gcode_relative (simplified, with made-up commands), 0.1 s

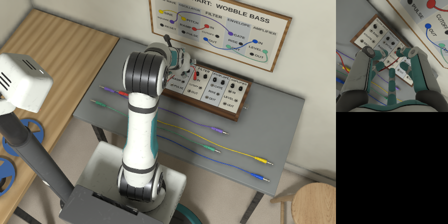R 622 111 1032, 51 9 -86, -12 -98 -17, 42, tips 0 -29 147, 28 -9 147, 17 23 146, -17 24 146, -27 -9 147. Base. Camera -238 -257 2347, 43 22 -88, 41 -91 -3

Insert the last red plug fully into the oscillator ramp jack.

G91 G1 X-5.4 Y10.4 Z-0.7 A-2.2 B-1.5 C5.4 S42.4
